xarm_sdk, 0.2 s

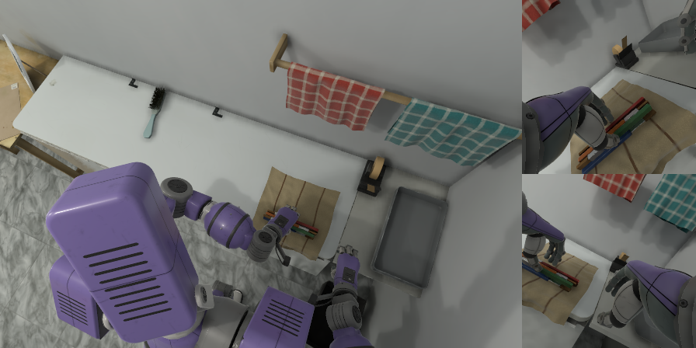R 315 -279 882, 26 16 -95, 97 -1 26, 42, tips 15 18 125, 21 75 125, 4 75 125, -13 76 122. L 378 -98 840, 15 -2 -99, -97 19 -15, 26, tips 15 -26 125, 21 -67 125, 4 -67 125, -13 -67 122. Base. Camera 144 -190 1965, 30 21 -93, 39 -92 -8
right.set_servo_cartesian([315.4, -279.0, 881.7, 164.8, -9.3, 91.8])
right.set_gripper_position(372)
right.move_thumb(14.9, 18.3, 124.9)
right.move_index(21.1, 75.5, 125.0)
right.move_middle(4.2, 75.1, 125.5)
right.move_ring(-12.6, 76.0, 121.7)
left.set_servo_cartesian([377.8, -98.3, 840.5, -171.5, 0.2, -100.9])
left.set_gripper_position(231)
left.move_thumb(15.3, -26.1, 124.7)
left.move_index(20.9, -66.8, 125.4)
left.move_middle(3.7, -67.5, 125.3)
left.move_ring(-13.1, -67.3, 121.9)
base.move(0.0, 0.0, 0.0)

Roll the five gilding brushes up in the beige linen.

right.set_servo_cartesian([315.3, -279.0, 881.8, 164.8, -9.3, 91.8])
right.set_gripper_position(376)
right.move_thumb(15.1, 17.6, 124.5)
right.move_middle(4.2, 75.3, 125.5)
left.set_servo_cartesian([373.2, -87.3, 858.5, -170.7, -0.5, -99.9])
left.set_gripper_position(230)
left.move_thumb(15.2, -26.2, 124.7)
left.move_index(20.9, -66.8, 125.3)
left.move_middle(3.8, -67.6, 125.2)
left.move_ring(-13.0, -67.4, 121.9)
